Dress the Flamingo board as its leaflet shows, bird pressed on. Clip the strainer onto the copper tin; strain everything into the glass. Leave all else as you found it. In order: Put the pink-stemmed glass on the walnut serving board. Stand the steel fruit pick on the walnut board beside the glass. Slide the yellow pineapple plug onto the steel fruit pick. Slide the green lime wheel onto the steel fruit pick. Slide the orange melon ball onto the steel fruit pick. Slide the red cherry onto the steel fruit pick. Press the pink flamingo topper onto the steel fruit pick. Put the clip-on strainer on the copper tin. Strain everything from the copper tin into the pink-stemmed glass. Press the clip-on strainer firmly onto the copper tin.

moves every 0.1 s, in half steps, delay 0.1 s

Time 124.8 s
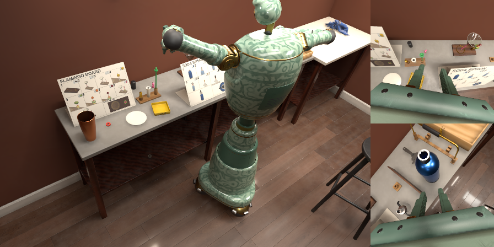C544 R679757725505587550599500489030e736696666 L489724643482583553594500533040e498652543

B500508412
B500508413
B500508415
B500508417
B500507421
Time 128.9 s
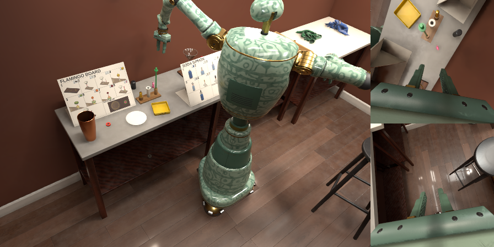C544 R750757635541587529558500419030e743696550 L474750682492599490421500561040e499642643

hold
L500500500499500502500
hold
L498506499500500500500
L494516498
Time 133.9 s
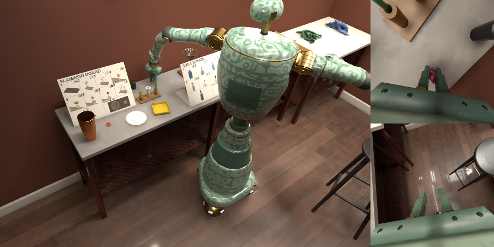C544 R750757635541587529558500419030e743696550 L460814686492599489410497543015e489702655

L555426542503462503500
L557426543504460501500
L557428543504460501500
L555428542504460501500
L554426544504462500500
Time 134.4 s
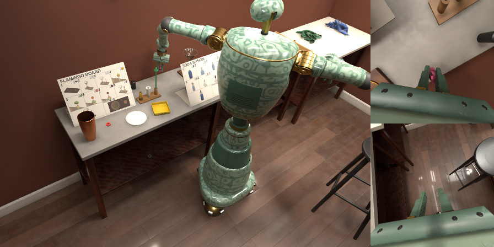C544 R750757635541587529558500419030e743696550 L474796697492599491401493510015e488687654

L556426545504462500500
L557426543504460500500
L556426545504460500500
L556426545505460498500
L557428543503462497500
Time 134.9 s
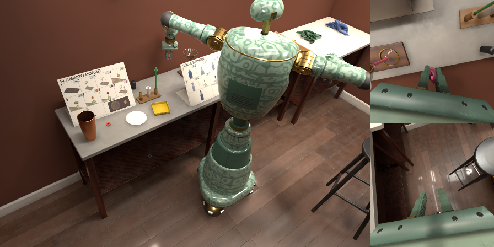C544 R750757635541587529558500419030e743696550 L488776708494600493404492475015e488679653

L556426545503462497500
L556428545503462497500
L556426545505460498500
L558426543503460497500
L556426545503460497500
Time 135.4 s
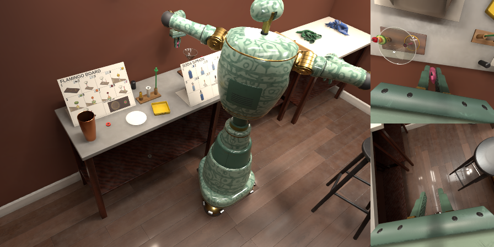C544 R750757635541587529558500419030e743696550 L503757720498600496418496443015e489680655

L554430544503462497500
L554436544501462496500
L553446541501462496500
L554460539501462496500
L555476536501460496500
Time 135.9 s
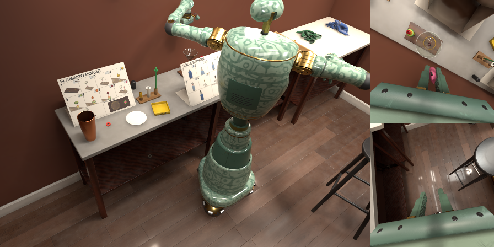C544 R750757635541587529558500419030e743696550 L517740731503600498442500418015e494697664

L554496533502460494500
L551512530502462494500
L548530527500462494500
L547546524500462494500
L544566519500462494500
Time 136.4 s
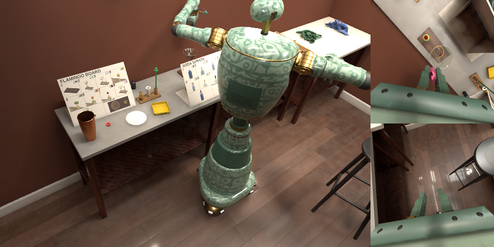C544 R750757635541587529558500419030e743696550 L530740739507600500474502403015e503703673

L542580518500462494500
L541588516500462494500e525548503
L539590515500462494500e527552502
L536592513498462495500
L530592511498466495500
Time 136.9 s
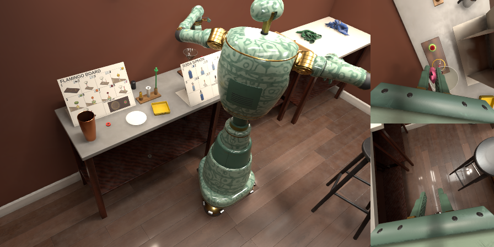C544 R750757635541587529558500419030e743696550 L541760744512599502508501400015e510714675

L521588508501480496500
L509578504503492499500
L503556499
L501536498
L500520500
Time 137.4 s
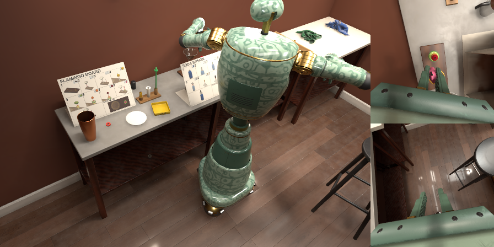C544 R750757635541587529558500419030e743696550 L546780746513599503525500403015e516723675

L500510500
hold
hold
hold
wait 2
L511504500
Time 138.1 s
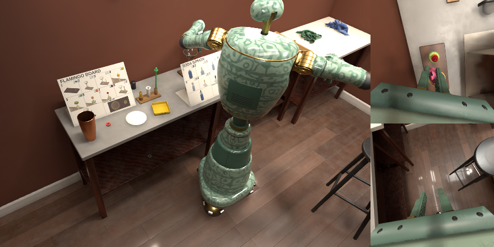C544 R750757635541587529558500419030e743696550 L546783746513599504524500403015e517724675

L521510501
L527514502
L525514501
L515514499
L504514500
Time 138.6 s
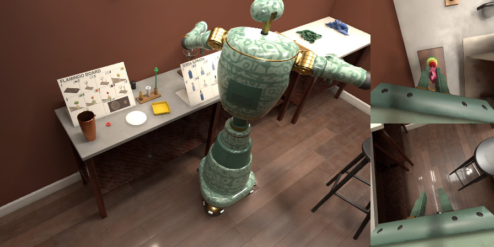C544 R750757635541587529558500419030e743696550 L551786746513599503524500403015e520726676

L501516498
L500518500
L500520500
L500518500
hold
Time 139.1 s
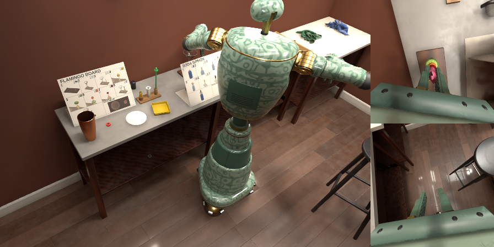C544 R750757635541587529558500419030e743696550 L552791746513599503524500403015e521728676

hold
hold
L500498500
L500490500
L500482500
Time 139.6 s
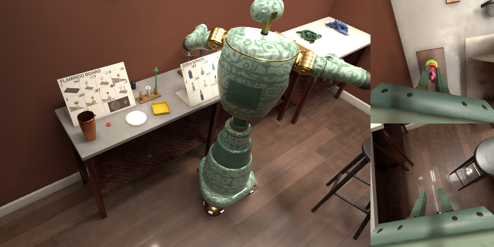C544 R750757635541587529558500419030e743696550 L552791746513599503524500403015e522728676

L500480500
L500484500
hold
L500496500
hold
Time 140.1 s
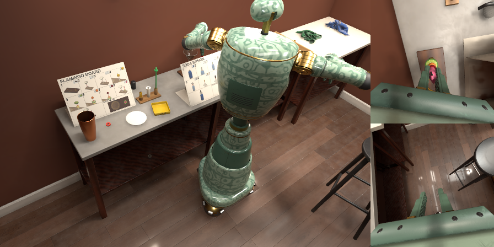C544 R750757635541587529558500419030e743696550 L552787746513599503524500403015e521727676

hold
L500504500
L500512500
L500516500
L500516500
hold
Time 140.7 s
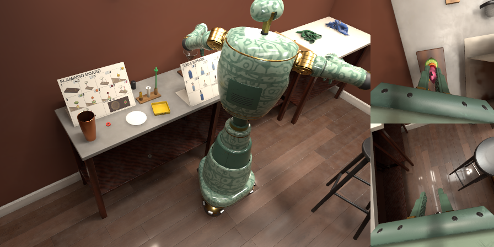C544 R750757635541587529558500419030e743696550 L552790746513599503524500403015e521728676

hold
L500500500
hold
L500500500500500500519
hold
hold
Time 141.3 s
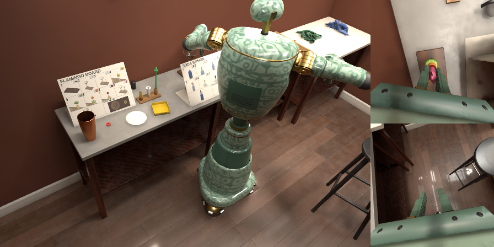C544 R750757635541587529558500419030e743696550 L552791746513599503524500403032e522728676

hold
hold
hold
R507506494500502500515 L500488500
R515516489499504502500 L501472498
R527530480499508504500 L503448499
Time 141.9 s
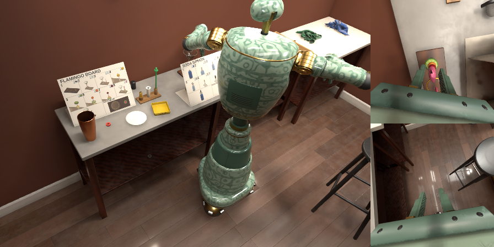C544 R751758635541587529558500418045e743696549 L552790746513599503524500403034e521728676

R533538476497512503500 L502428501
R530534477497510503500 L502414511501502498500
R521524484499506502500 L497408520502504494500
R512512492 L496402522504506491500
R503504497500502500500 L496398516504506491500
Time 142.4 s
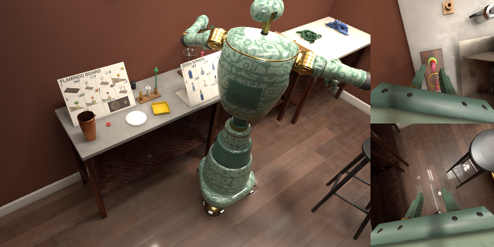C544 R758766630540588525552500414045e743695548 L552772748515599504523501403034e518721678

L501408503
L504420491
L509428486499500502500e478444507
L509436486499500504500e468412505
L506446485496498505500e471396504
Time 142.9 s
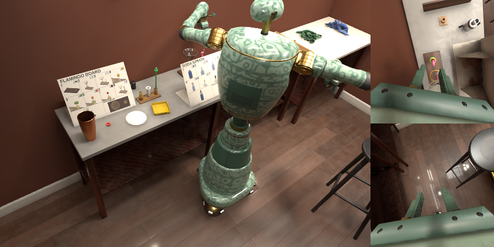C544 R758766630540588524551500414045e743696548 L553749749518598506520502402034e514710680

L501452485494496504500e480400501
L497458490494494504500e490418498
L493466495e499440504
L494478498499498504500e500466500
L496490499499498502500e500484500
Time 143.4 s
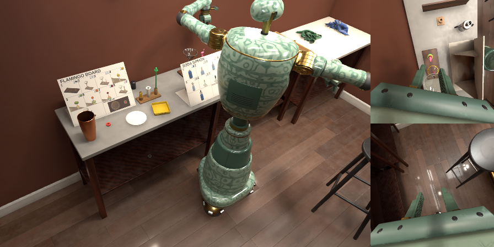C544 R758766630540588524551500414045e743696548 L553737746514599504523500403034e510687681

hold
hold
L500500500
B500499501
B501497506
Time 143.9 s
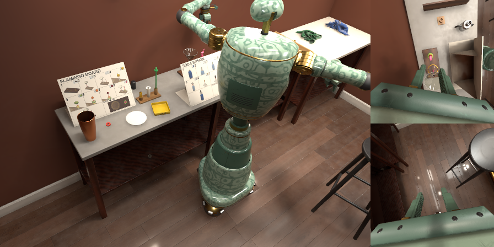C544 R758766630540588524551500414045e743696548 L553736746513599503524500403034e510685681

B501493512
B502489519
B503486525
B503483532
B504479538
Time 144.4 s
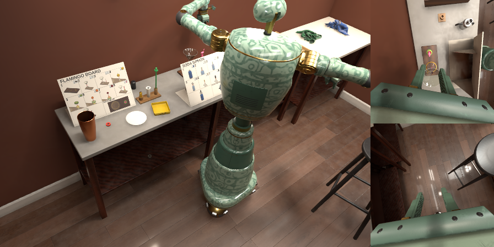C544 R760766638539588527556500417045e749696554 L548736741513599504530500405034e509685675

B505475544
B506472549
B506470555
B507467561
B508464565
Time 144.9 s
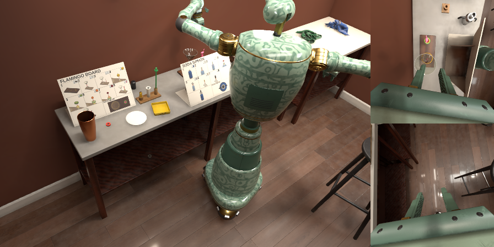C544 R763766661534588533570500428045e765696574 L536736726512599506546500411034e509685655

B508462569
B509460572
B510457577
B510455580
B511454583
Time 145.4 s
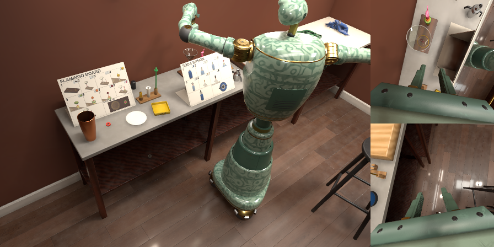C544 R760766695524588541586500449045e784696611 L523736699510599509568500426034e516685625

B511454585
B512452588
B512451588
B512451589
B512451590
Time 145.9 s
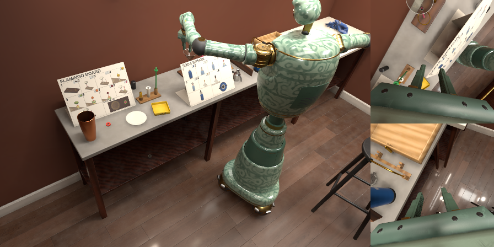C544 R744766733510588546597500478045e793696660 L518736664507599512587500451034e533685592

B512450590
B512450590
B512451589
B511452587
L498500499 B511453585
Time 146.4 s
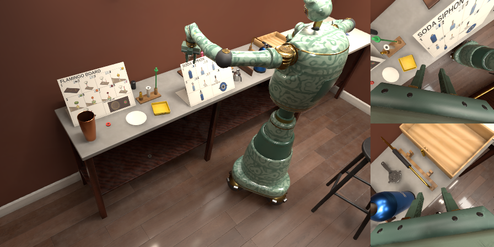C544 R717766765495588547600500510045e786696712 L525736629503599514598500481034e562685565

B511455582
B510456580
B510458576
B509460571
B508462568
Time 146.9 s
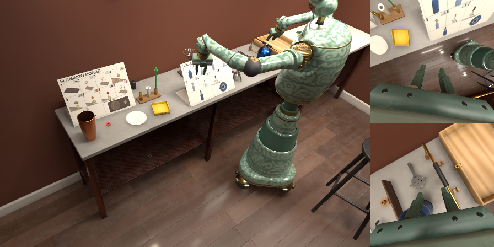C544 R685766786482588543593500538045e766696755 L539736600499599514600500509034e594685549

B508464565
B507468559
B506470554
B506473549
B505476543
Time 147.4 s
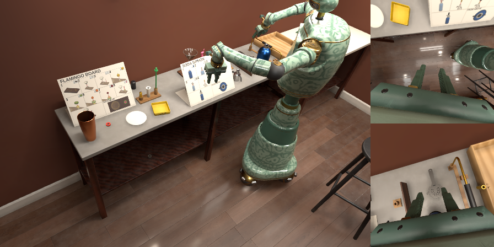C544 R658766794473588539582500557045e743696783 L555736582496599513595500531034e621685543

B504479537
R501498498 B503483531
B503486525
B502490518
B501493512
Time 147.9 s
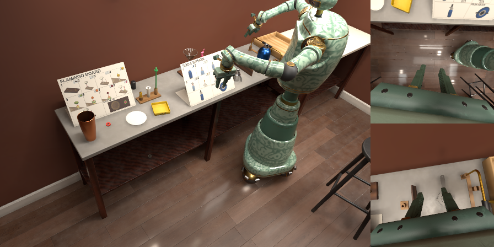C544 R643766797469588535575500566045e727696796 L566736573494599512591500542034e637685543

hold
hold
hold
hold
hold
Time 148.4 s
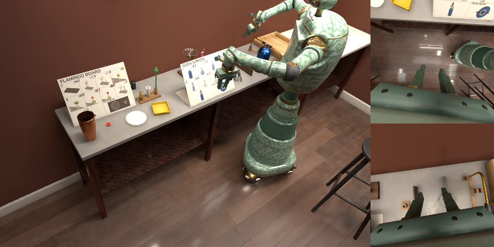C544 R641766797468588535574500567045e724696798 L567736572494599512590500543034e639685543

hold
hold
hold
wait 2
L502500501500504500500
L502504501499510502500
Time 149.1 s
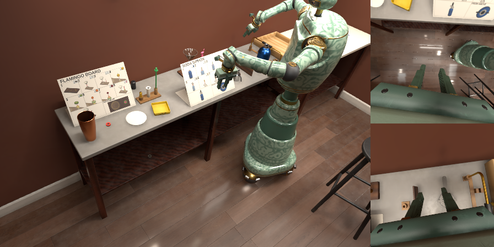C544 R641766797468588535574500567045e724696798 L567736573494599512590500543034e639685543

L501506503499516504500
L503508503499522504500
L502508505498528506500
L504512506497534507500
L504514506495540507500
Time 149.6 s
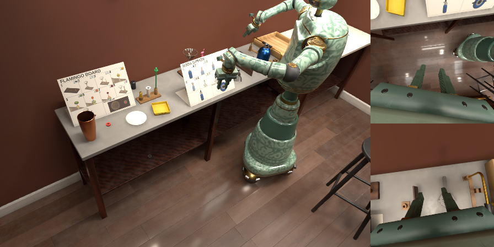C544 R641766797468588535574500567045e724696798 L567738573493599512597504525034e640686543

L504514506495546507500
L505516510495550509500
L505518508494554511500
L507518509494560511500
L507518509494564511500
